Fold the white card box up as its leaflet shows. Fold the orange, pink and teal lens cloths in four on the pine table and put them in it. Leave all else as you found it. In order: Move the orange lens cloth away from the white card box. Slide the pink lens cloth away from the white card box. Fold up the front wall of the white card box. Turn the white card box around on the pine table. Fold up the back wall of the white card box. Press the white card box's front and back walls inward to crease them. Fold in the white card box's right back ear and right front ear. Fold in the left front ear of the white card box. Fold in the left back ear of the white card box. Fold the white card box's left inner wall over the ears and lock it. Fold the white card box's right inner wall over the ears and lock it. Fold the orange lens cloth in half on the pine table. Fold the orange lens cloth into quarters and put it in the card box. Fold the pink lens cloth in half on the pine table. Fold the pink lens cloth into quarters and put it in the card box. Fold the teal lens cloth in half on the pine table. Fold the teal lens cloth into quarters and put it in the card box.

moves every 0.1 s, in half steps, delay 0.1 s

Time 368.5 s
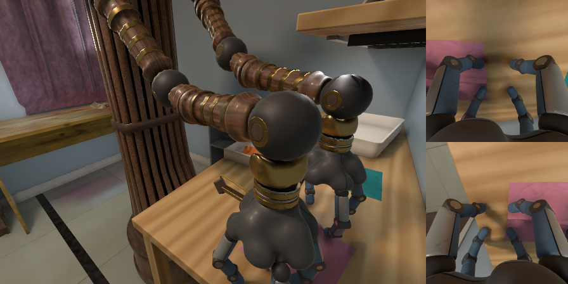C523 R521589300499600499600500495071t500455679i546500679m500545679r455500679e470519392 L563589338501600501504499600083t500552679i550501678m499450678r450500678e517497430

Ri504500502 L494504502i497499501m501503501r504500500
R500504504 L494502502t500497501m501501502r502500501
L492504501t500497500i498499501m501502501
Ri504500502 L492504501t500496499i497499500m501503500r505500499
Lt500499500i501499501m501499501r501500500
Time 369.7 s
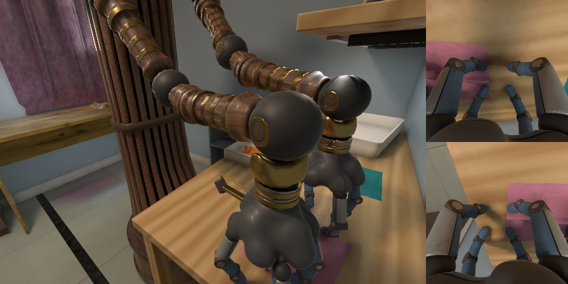C523 R522589301499600499600501495062t500459679i541499679m500541679r459500679e470519392 L562589337501600501505499600064t500542679i542501678m499459678r458500679e517496429

R503504507t500505500i496501500m500496500r505500500 L494504502t500494500i496499501m501503501r506500500
R502504506t500505500i496501500m501496500r505500500 L494504502t500494500i496499501m501503501r506500500
R502502506t500505500i496501501m501496501r505500500 L494506502t500495500i496499501m501504501r506500500
R503502507t500505500m501496501r505500500 L494506502t500494500i496499501m501504501r506500500
R503504507t500505500i497500501m500496501r505500500 L494506502t500494500i496499501m501504501r506500500
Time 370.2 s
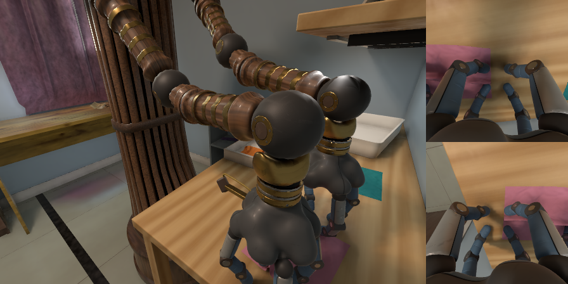C523 R523589302499600499600501495048t500467679i534499678m500534679r466500679e470519393 L561589336501600501505499600049t500534679i535501679m499466678r467500679e517495428

R503504507t500505500i496501500m500496500r506500500 L494506502t500495500i496499501m501504501r506500500
R502504506t500505500i496501500m500496500r506500499 L495506504t500494500i496499501m501504501r506500500
R502504506t500505500i496501500m501496500r506500499 L495506504t500494500i496499501m501504501r506500500
R503502507t500505500i497500501m501496501r505500500 L493504503t500494499i495499500m501504500r506500499
R503504507t500505500i497500501m501497501r504500500 L493504503t500494499i495499500m501504500r506500499
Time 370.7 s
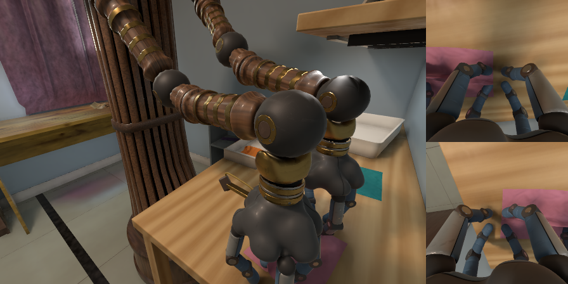C523 R524589303499600499600501495033t500475679i528500678m499527678r474500678e471519394 L560589335501600501504499600031t500524679i527501679m499473678r475500679e517494427

R503504507t500505500i497500501m501496501r504500500 L494504502t500495500i496499501m501504501r506500500
R503504507t500505500i497501501m501496501r505500500 L494504502t500496500i496499501m501503501r505500500
R502504506t500505500i496501500m501496500 L495504504t500496500i496499501m501503501r505500500
R502504506t500505500i496501500m501496500r505500500 L493504505t500495500i496499500m501504500r505500500
R503506507t500505500i496501501m501496501r505500500 L494504502i496499500m501504500r505500500
